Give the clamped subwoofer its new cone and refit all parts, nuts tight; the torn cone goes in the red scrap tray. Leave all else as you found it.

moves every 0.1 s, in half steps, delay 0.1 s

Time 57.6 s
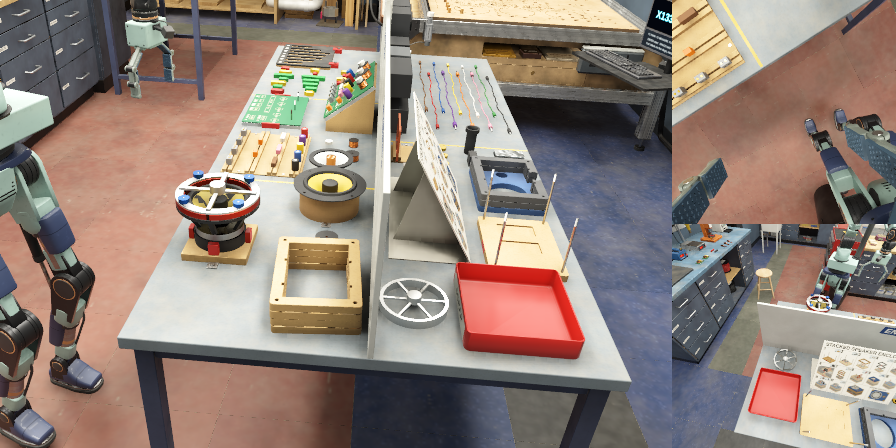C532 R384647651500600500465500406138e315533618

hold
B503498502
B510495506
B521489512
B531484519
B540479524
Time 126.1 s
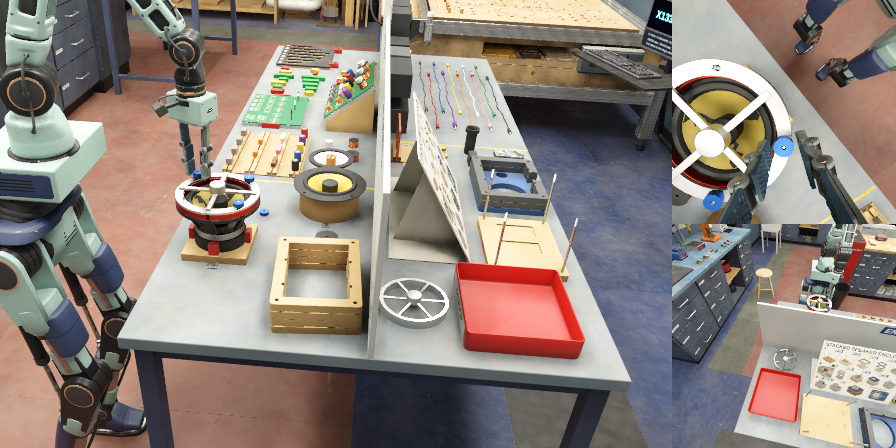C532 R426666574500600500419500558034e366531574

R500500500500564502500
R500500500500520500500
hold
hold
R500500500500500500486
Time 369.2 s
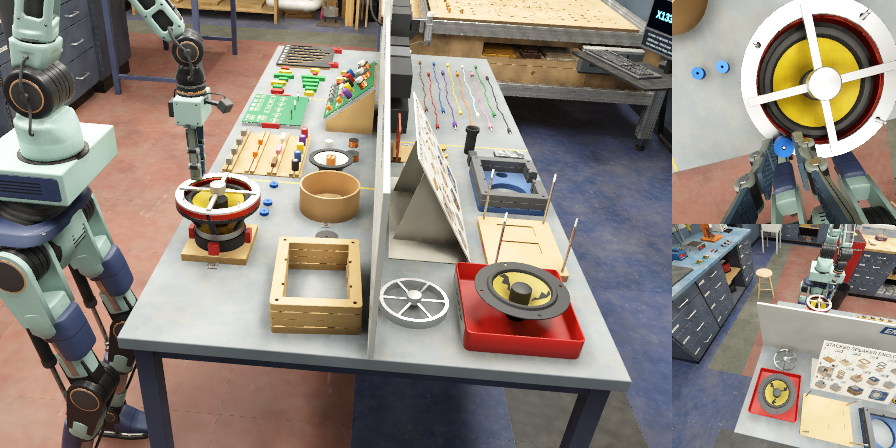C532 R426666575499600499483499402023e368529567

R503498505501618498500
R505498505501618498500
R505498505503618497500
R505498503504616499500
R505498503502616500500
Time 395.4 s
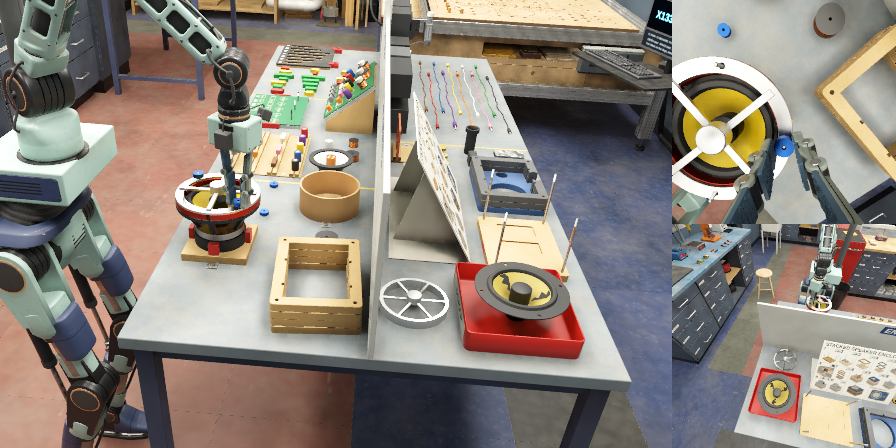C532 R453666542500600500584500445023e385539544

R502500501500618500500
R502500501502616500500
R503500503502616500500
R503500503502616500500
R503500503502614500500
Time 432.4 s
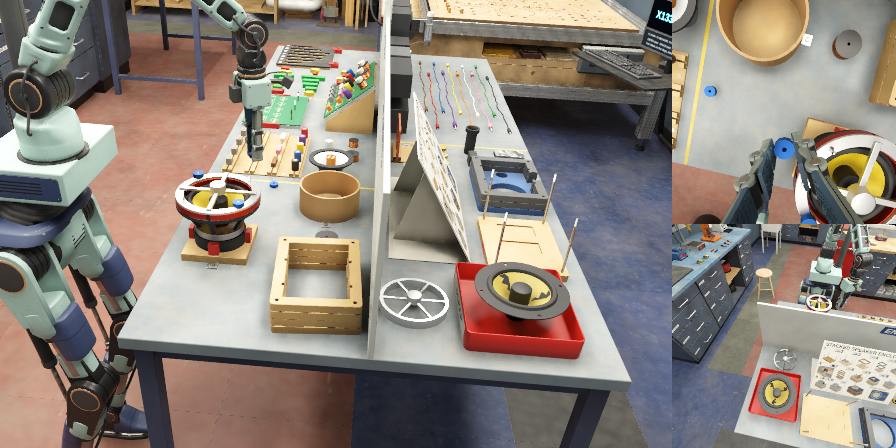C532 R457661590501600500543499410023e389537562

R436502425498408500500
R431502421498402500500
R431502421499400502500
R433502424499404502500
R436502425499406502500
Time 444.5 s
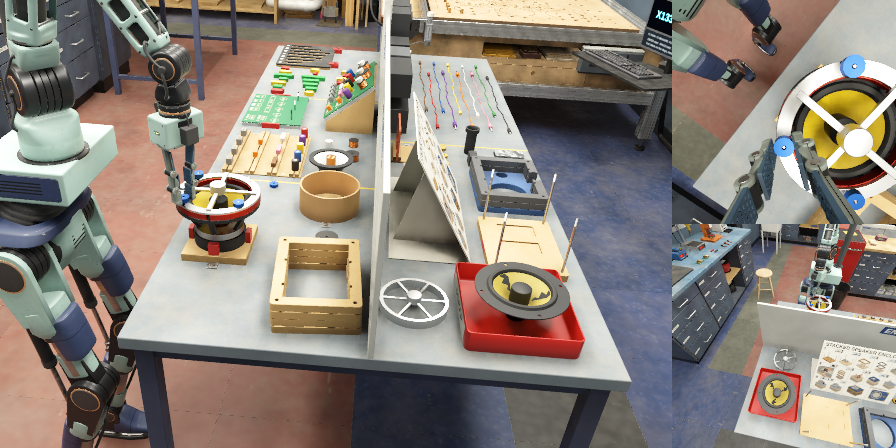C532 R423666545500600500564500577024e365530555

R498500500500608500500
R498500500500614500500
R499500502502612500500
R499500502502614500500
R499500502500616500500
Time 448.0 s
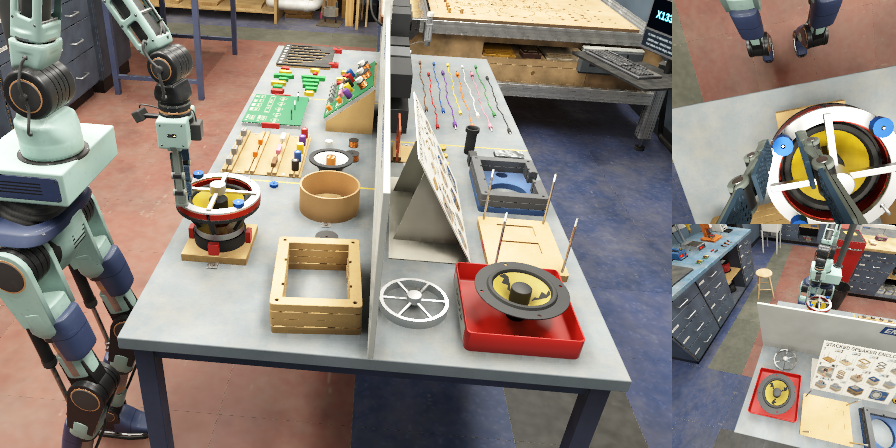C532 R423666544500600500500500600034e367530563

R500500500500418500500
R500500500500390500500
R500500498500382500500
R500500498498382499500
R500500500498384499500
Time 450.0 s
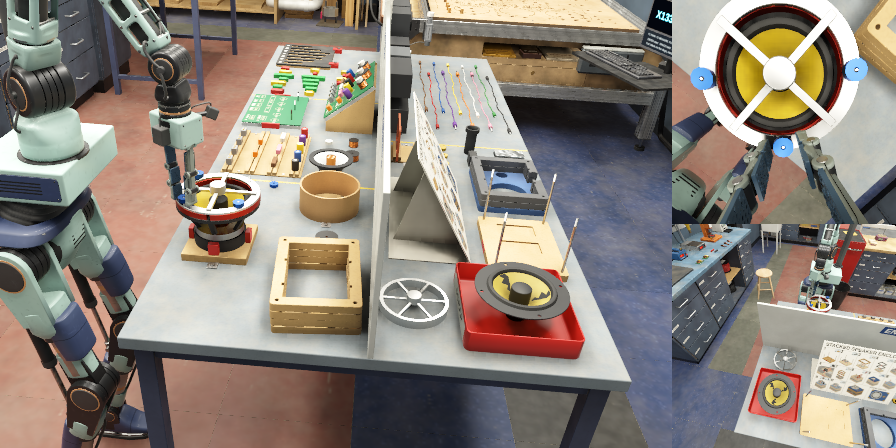C532 R423666545500600500586500449034e366530558

R500500500500384500500
R500502500498384500500
R500502500498382500500e497502486
R500500498500382500500
R500500498500386500500
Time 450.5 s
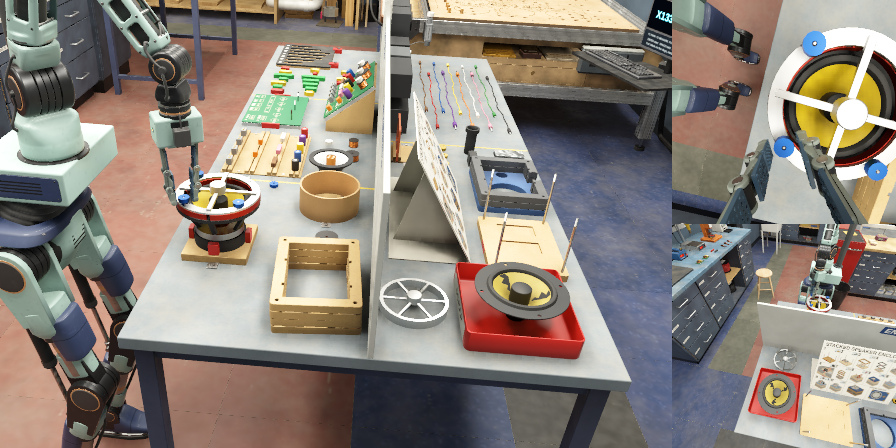C532 R423666545500600500584500554034e365530556

R500500500500418500500
R500500500500464500500
R500500500
hold
R500500500500502500486
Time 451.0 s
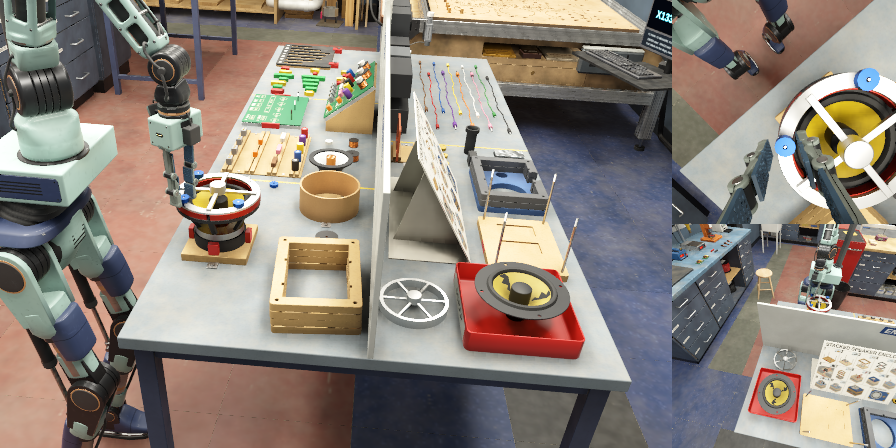C532 R423666544500600500550500587034e365530554

R500500500
hold
hold
hold
hold
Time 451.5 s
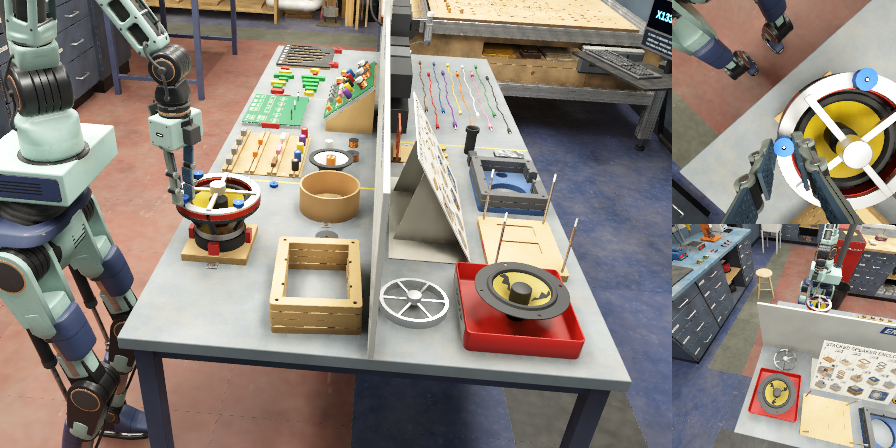C532 R423666545500600500550499586024e365530554

R498500499500500500495
R498500499500534500500
R498500500500584500500
R498498500500612500500
R498498500500618500500
R499498502502616500500
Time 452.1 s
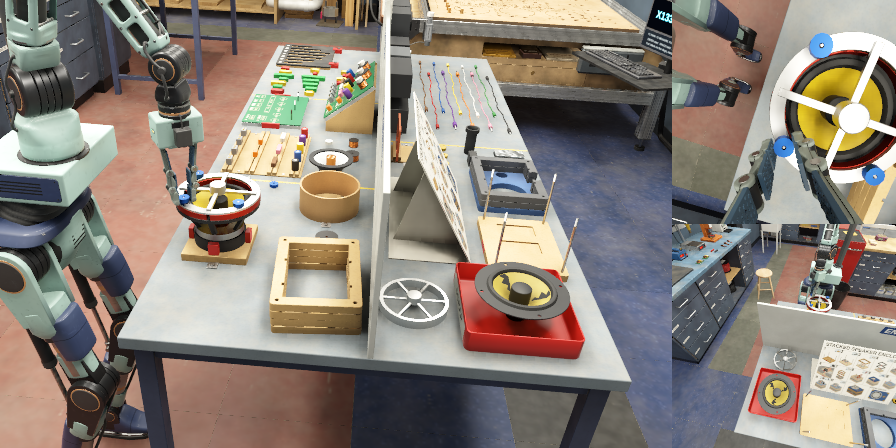C532 R423666545500600500591500540023e365530556

R499498502502618500500
R499498504502616500500
R499498504500618500500
R500498506502618500500
R501498506502618500500
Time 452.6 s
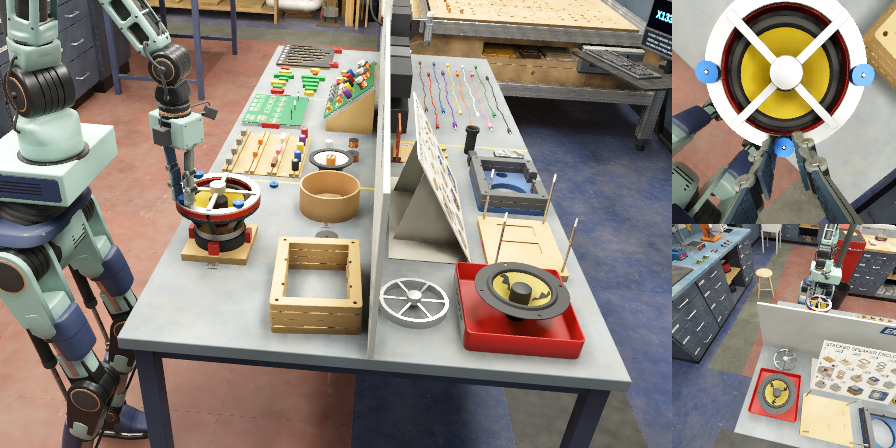C532 R423666545500600499577500436023e365530558

R501498506502618500500
R503498505502618500500
R503498505502618500500
R503498505502618500500
R505498505501618498500
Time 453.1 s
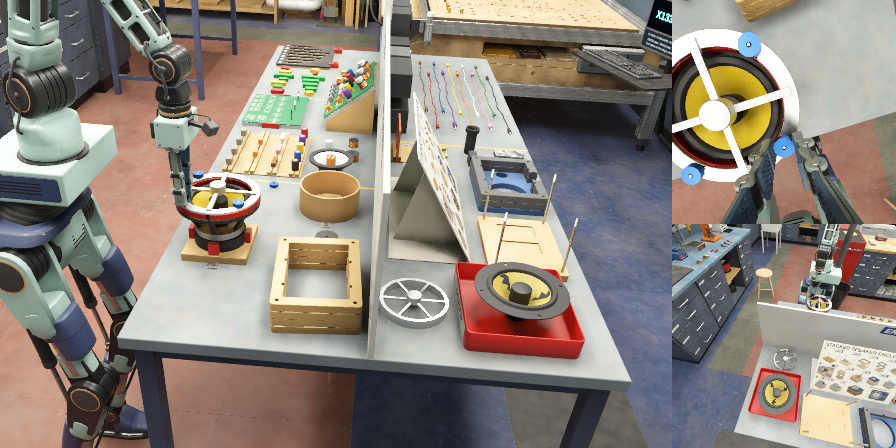C532 R423666545499600499477499403023e366530559

R505498505501618498500
R505498505501616498500
R507498502501616498500
R507498502501616498500
R507498502501618498500
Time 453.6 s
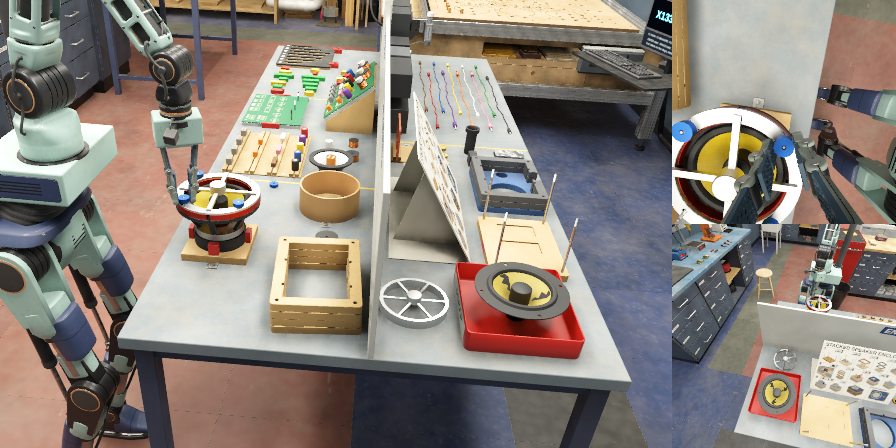C532 R423666545499600499403499477023e367530560

R507498502501618498500
R504498501501618498500
R504498501501618498500
R504498501501618498500
R504498501500616498500
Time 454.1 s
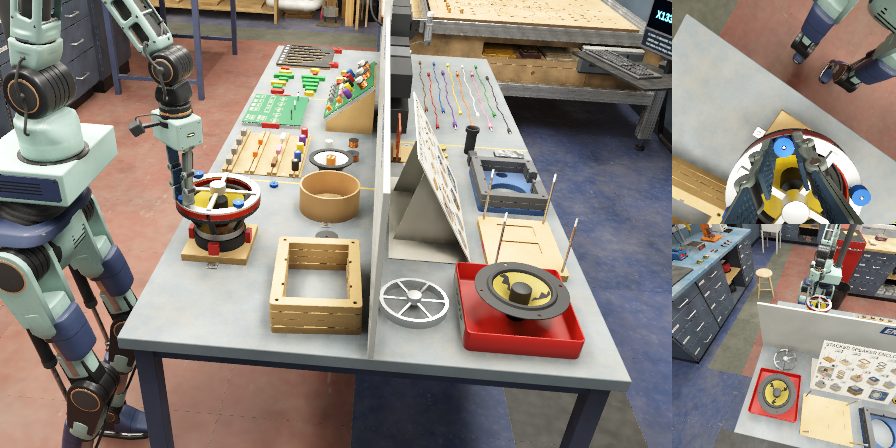C532 R423666544499600500429499570023e368530562

R502498501500616498500
R502498501500582498500
R502498501500536500500
hold
hold
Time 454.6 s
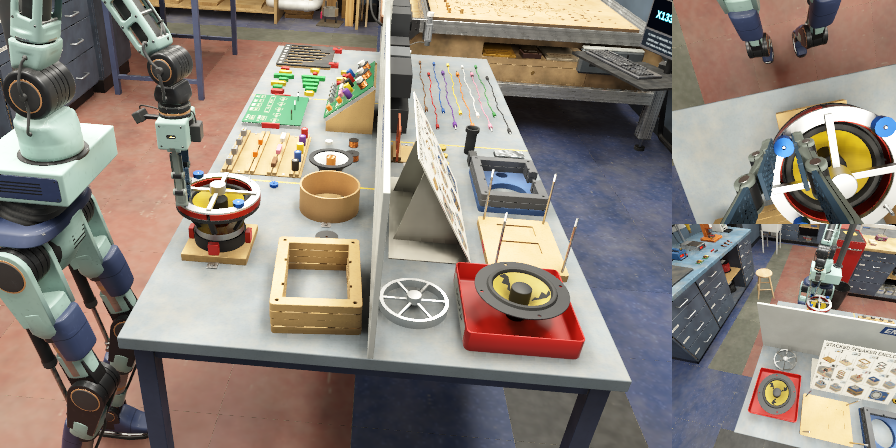C532 R423666544499600500502500600023e367530563

R502498501501498498510
hold
hold
hold
R500500498500486500500
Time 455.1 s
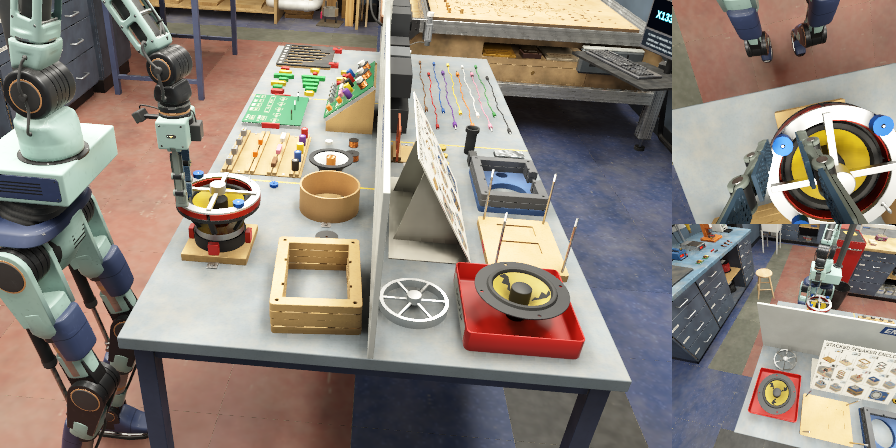C532 R424666545500600500501500600034e367530563

R500500498498442500500
R500500500498400500500
R500500500498384500500
R500500500500382500500
R500500500500384500500
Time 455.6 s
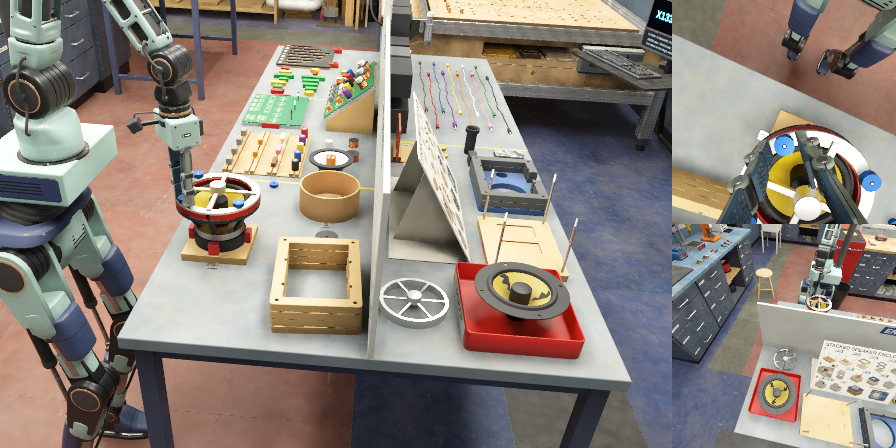C532 R424666544500600500434500575034e367530562

R500500500500384500500
R500500500498382500500
R500500500498382499500
R500500500500382500500
R498500500500382500500
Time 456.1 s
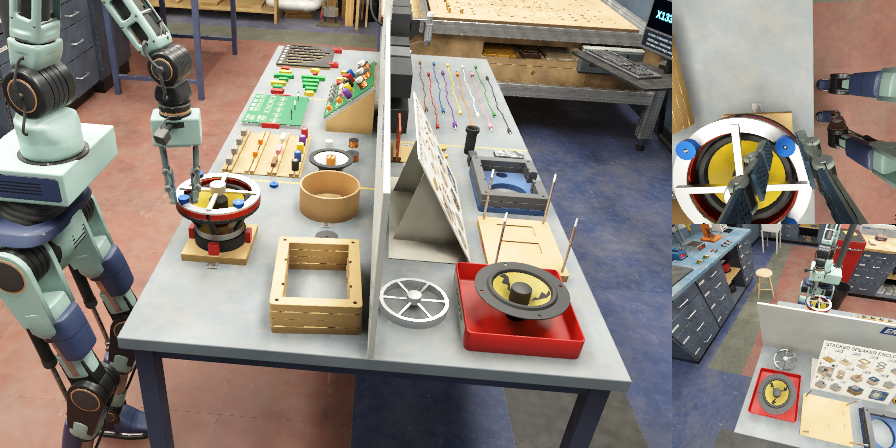C532 R424666545500600500403500475034e367530561

R500500498500384500500
R500500498498382500500
R500500500498384500500e497500488
R500500500500384500500
R498500499500384500500
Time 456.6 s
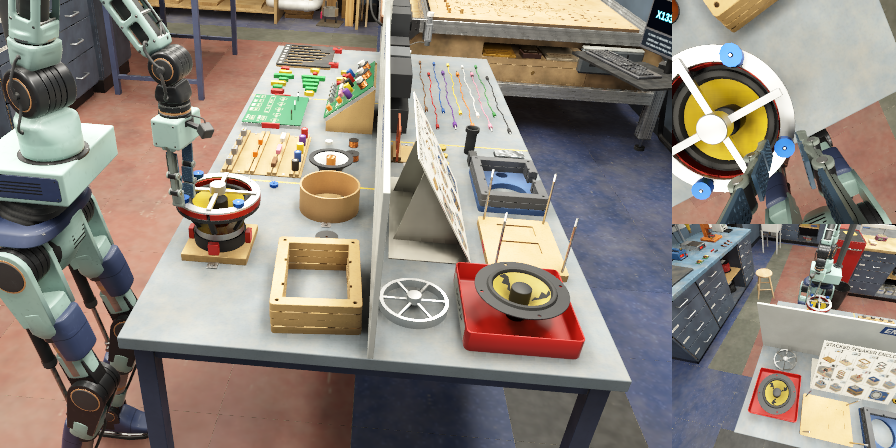C532 R424666545500600500469500405034e366530559

R500500502500382500500
R500500502498382500500
R500500500498382500500
R498500499500382500500
R498500499500382500500
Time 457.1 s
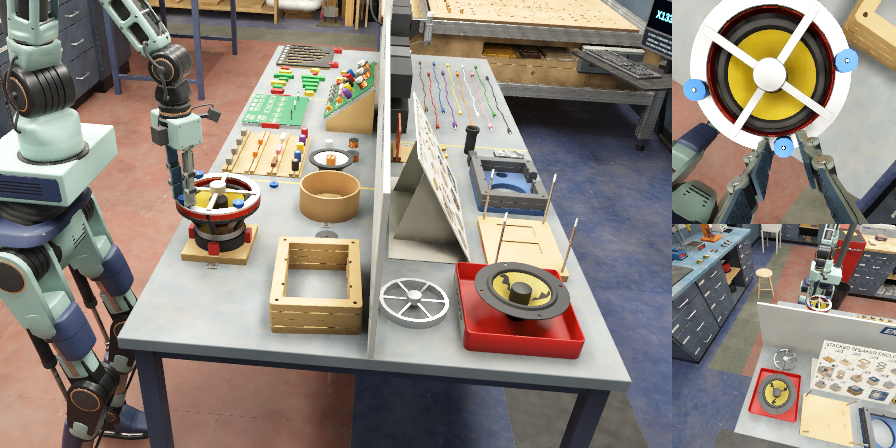C532 R423666545500600500579500438034e366530558

R500500500498384500500
R500500500498382500500
R500500500500382500500
R500502500500382500500
R500502500498384500500e498502484
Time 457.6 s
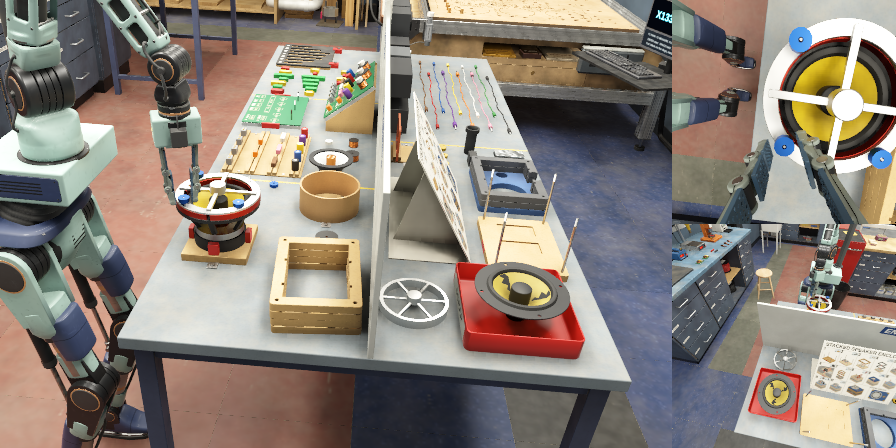C532 R423666544500600500590500543034e365530556

R500500500498398500500
R500500498500442500500
R500500500
hold
hold
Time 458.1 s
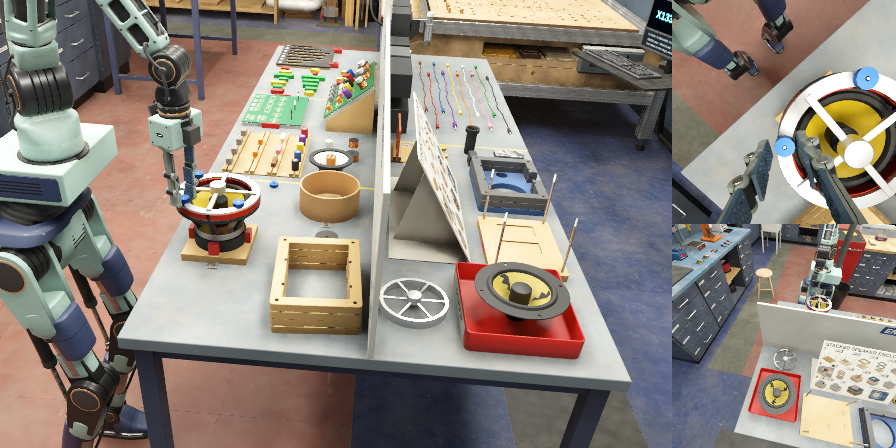C532 R423666544500600500551500586034e365530554

R500500500500500500486
hold
hold
hold
R498500499500516500500
R498500500500560500500
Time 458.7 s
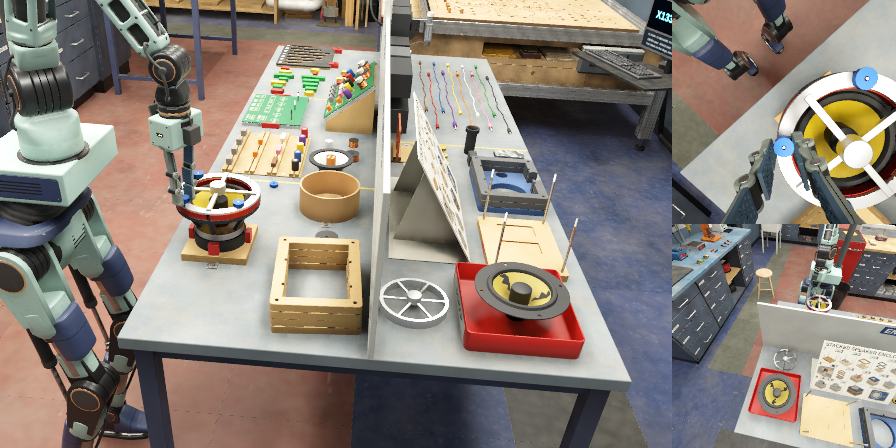C532 R423666545500600500552500585024e365530554

R498500500500600500495
R498500500500616500500
R499498502502616500500
R499498502502618500500
R499498504502618500500
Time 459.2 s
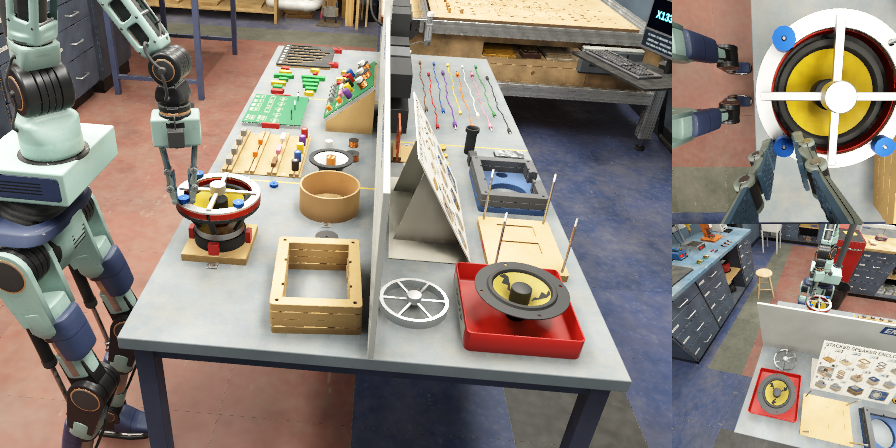C532 R423666545500600500600500507023e365530556

R499498504502616500500
R500498506502616500500
R501498506502618500500
R501498506502618500500
R501498506502616500500
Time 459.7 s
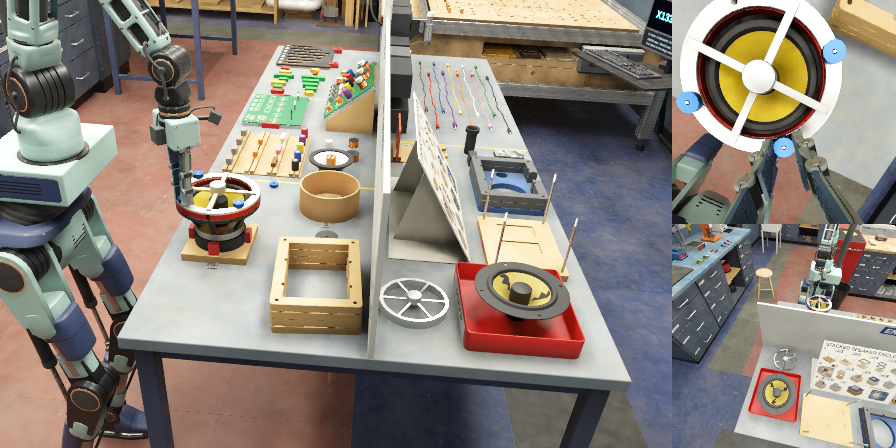C532 R423666545500600500551500414023e366530558

R503498505502618500500
R503498505502616500500
R505498505502618500500
R505498505501618498500
R505498505501616498500
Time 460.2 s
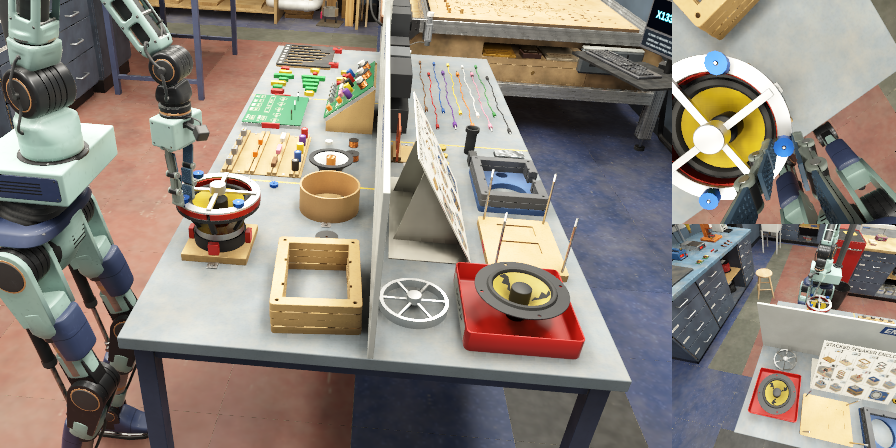C532 R423666545499600500446499416023e367530559

R507498504501616498500
R507498502501618498500
R507498502501618498500
R507498502501616498500
R506498500501616498500
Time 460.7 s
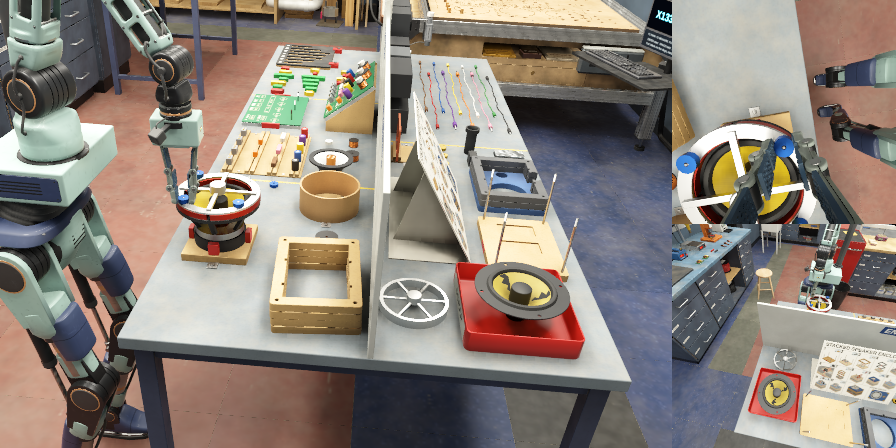C532 R423666545499600499400499500023e367530561

R504498501501618498500
R504498501501616498500
R504498501501618498500
R502498501501616498500
R502498501500604500500
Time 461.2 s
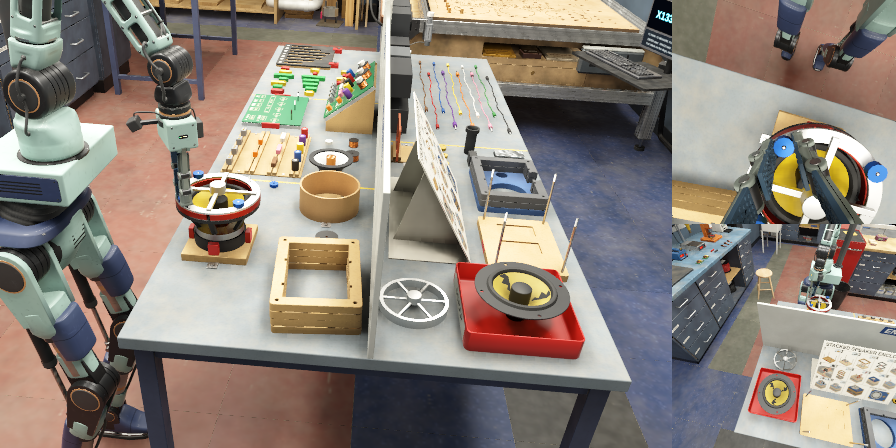C532 R423666544500600500464500593023e368530562

R502498501500560500500
hold
hold
R502498501500500500510
hold
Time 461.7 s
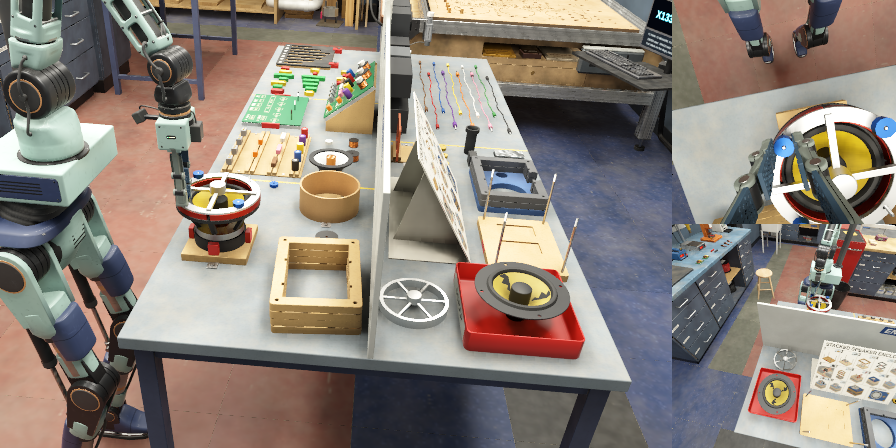C532 R423666544500600500501500600023e368530563

hold
hold
R500500500501498498500
R500500500500464498500
R500500498498416500500
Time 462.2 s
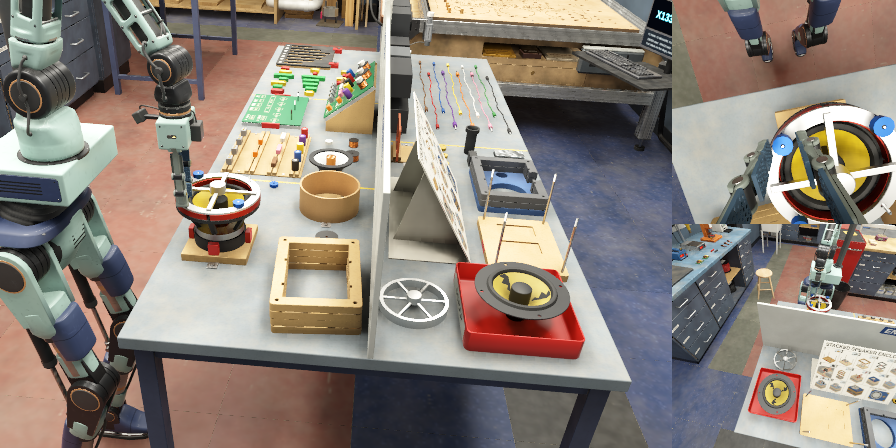C532 R424666545501600500498500600034e367530563

R500500498498390500500
R500500500500384500500
R500500500500382500500
R500500500500384500500
R500500500498382500500
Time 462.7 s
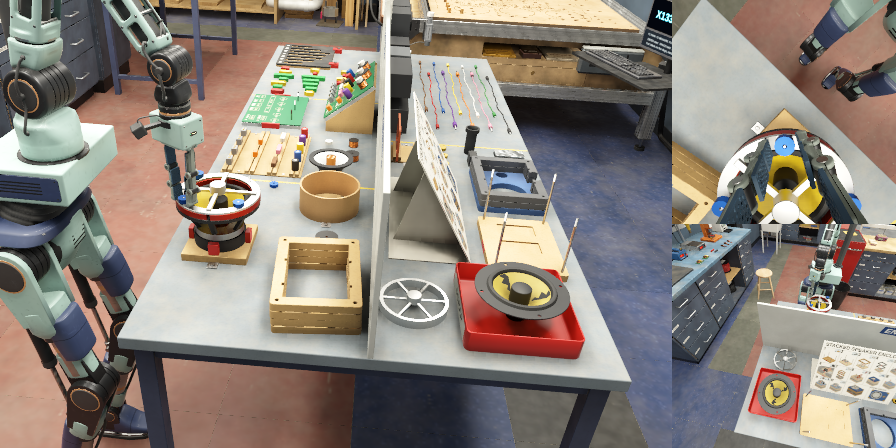C532 R424666544500600500413500549034e367530562

R500500500498382500500
R498500500500384500500
R500500500500384500500
R500500498500382500500
R500500500500382500500
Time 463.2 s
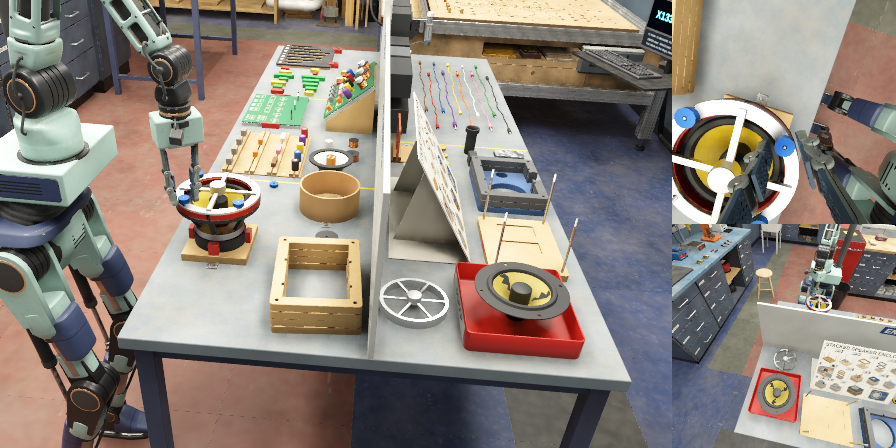C532 R424666544500600500418500443034e367530561

R500500500498384500500
R500500500498384500500
R500500500500382500500
R500500500500382500500e495500487
R498500499500382500500
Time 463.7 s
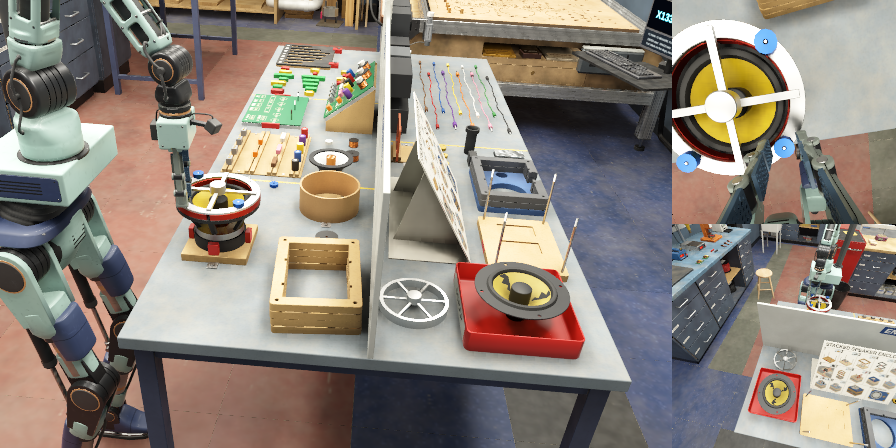C532 R424666545500600500514500401034e367530559

R498500499500384500500
R500500500498384500500
R500500500498384500500
R500502500500384500500
R500502500500382500500
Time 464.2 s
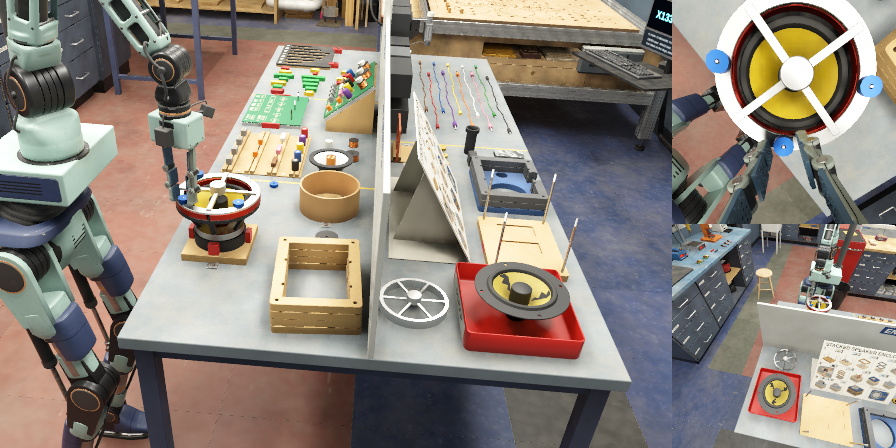C532 R423666544500600500595500467034e366530557

R500500500500382500500
R498500500498382500500
R500500500498382500500
R500500500500384500500
R500500498500418500500
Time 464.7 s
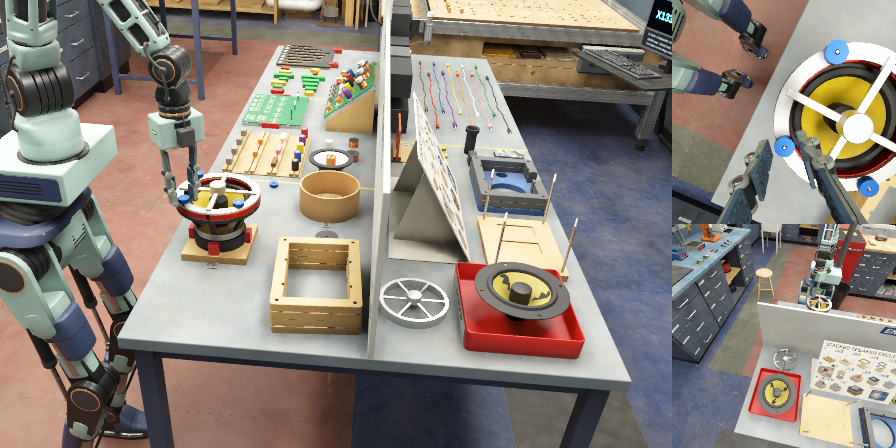C532 R423666545500600500571500570034e365530555

R500500500500466500500
hold
R500500500
R500500498500500500483
hold
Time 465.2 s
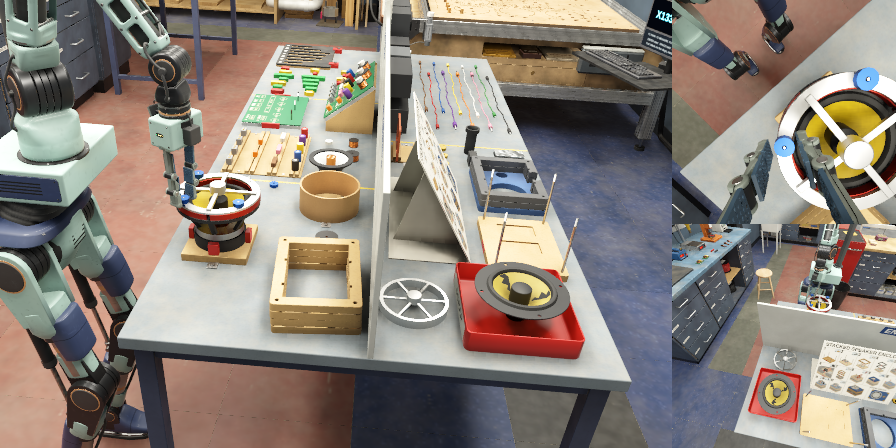C532 R423666545500600500550500586033e365530555

R500500500
hold
hold
hold
R498500499500502500490
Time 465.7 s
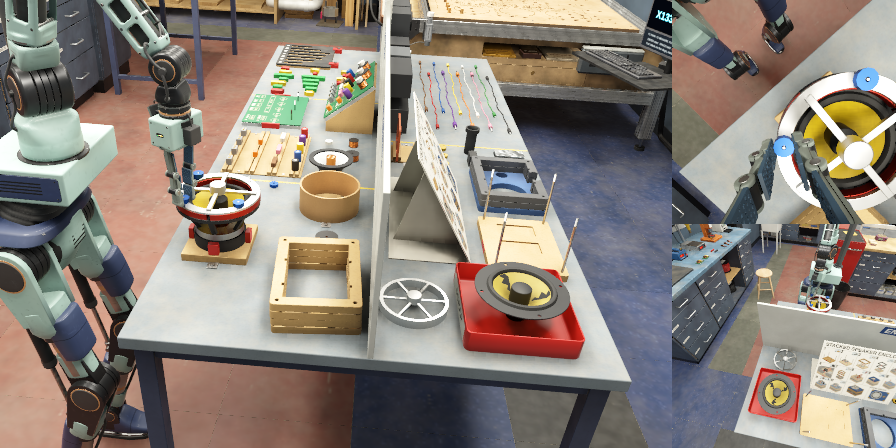C532 R423666545500600500550500586023e365530555

R498500499500532500500
R498500500500572500500
R498500500500596500500
R498500500500602500500
R499498502500602500500
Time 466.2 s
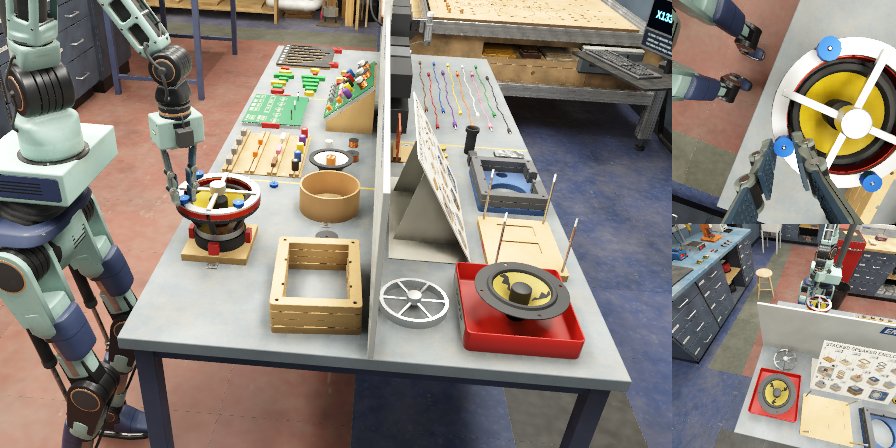C532 R423666545500600500588500548023e365530556

R499498502502602500500
R499498502502600500500
R499498504500600500500
R499498504500602500500
R499498504501600498500
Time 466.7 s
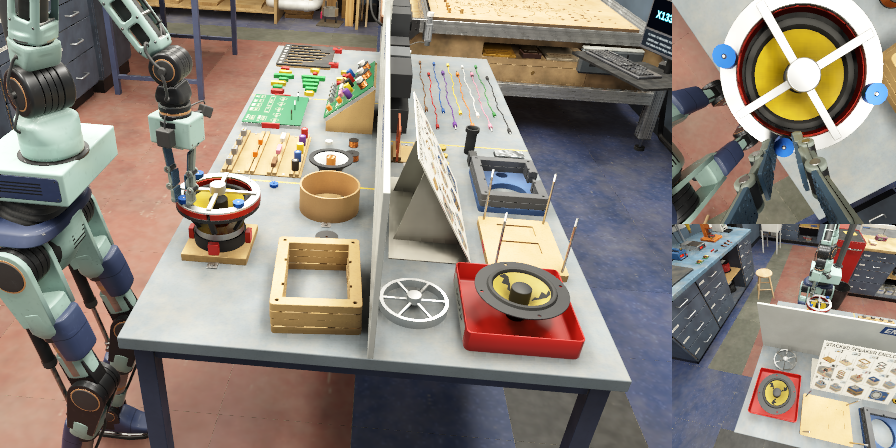C532 R423666545500600500590500455023e366530557

R500498506501580498500
R501498506502556500500
R501498506500542500500
R501498506500538500500
R501498506502538500500
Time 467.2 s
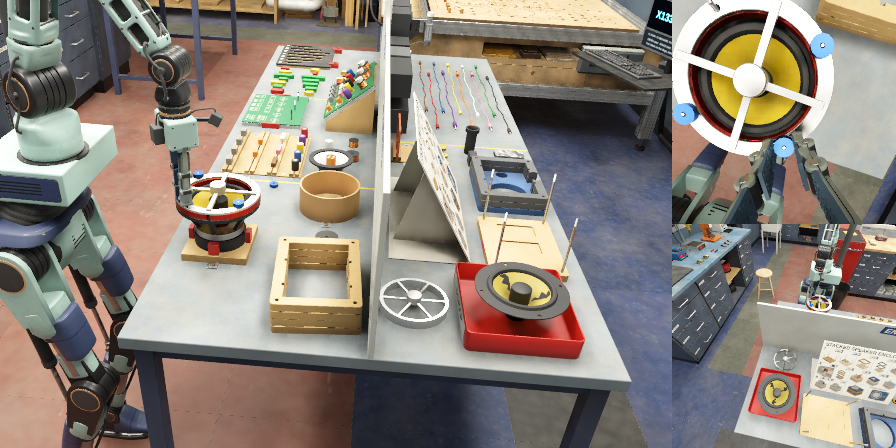C532 R423666545500600500551500414023e366530558

R501498506502538500500
R501498506502538500500
R501498506502538500500
R503498505502536500500
R503498505502538500500
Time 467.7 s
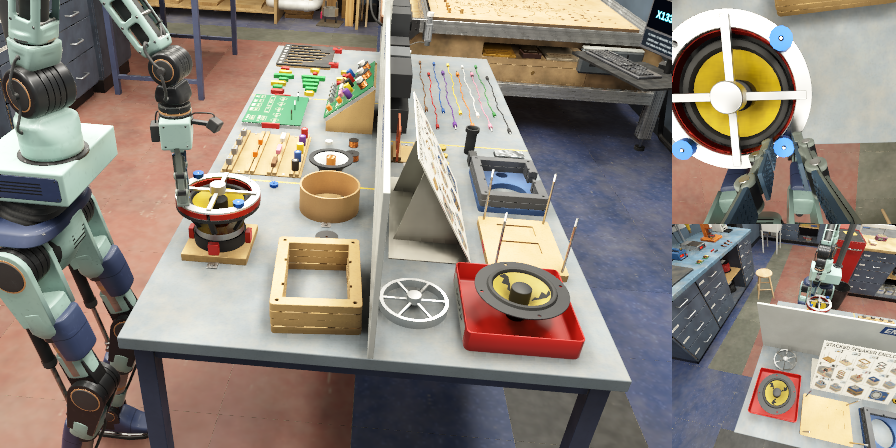C532 R423666545500600500513500401023e366530559

R503498505502538500500
R503498505502538500500
R503498505501532498500
R503498505501522498500
R503498505500514500500
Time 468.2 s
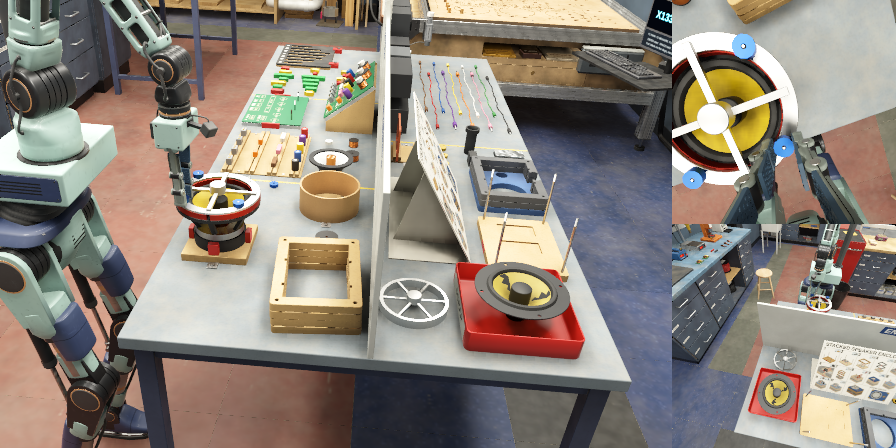C532 R423666545500600500481500402023e367530559

R500500502500500500500
hold
hold
hold
hold
R500500502500498500513
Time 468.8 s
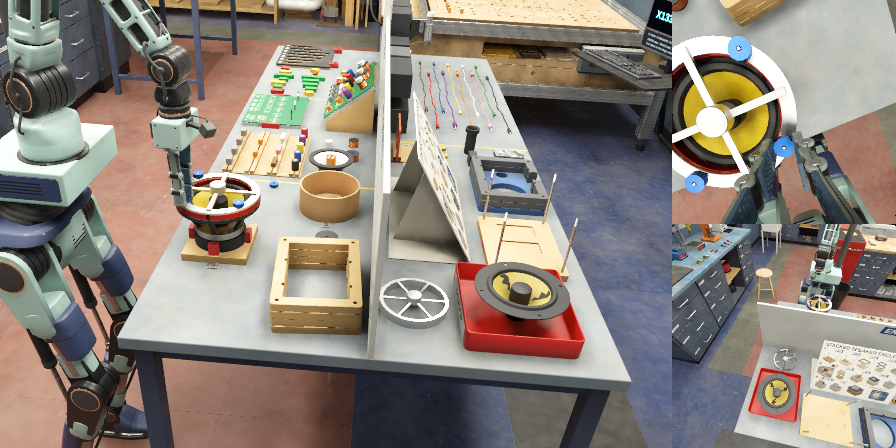C532 R423666545500600500479500402023e366530559

hold
hold
hold
hold
R500490500
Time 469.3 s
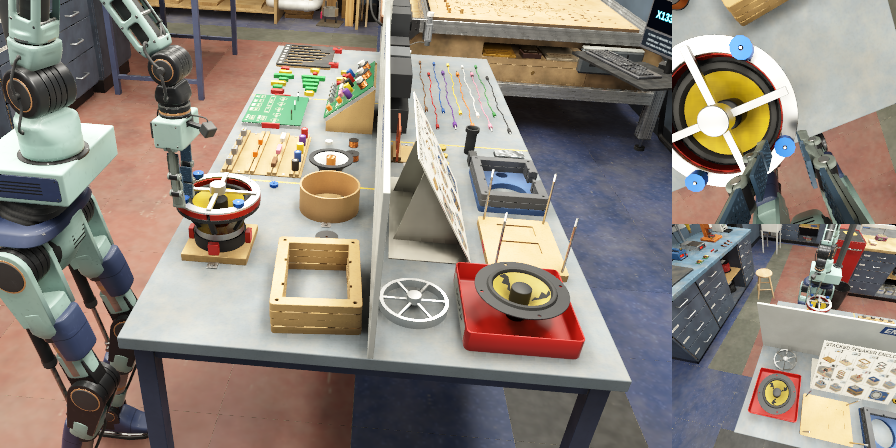C532 R423666545500600500479500402036e366530560

R500474502
R509466518502504500500
R521470544502508500500
R535480574500512500500
R545490598500516502500
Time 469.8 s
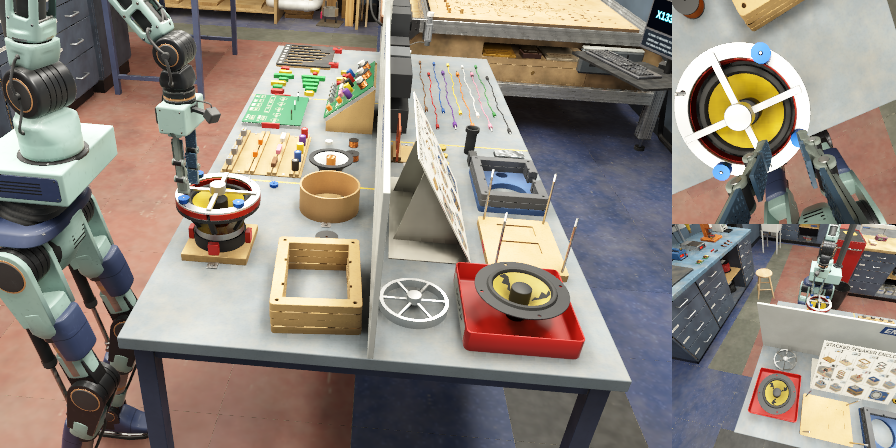C532 R426660551500600500475500403036e363529562

R553496612500518502500
R556498618500518500500
R554500618502518500500
R555500620501520498500
R554500618501520498500
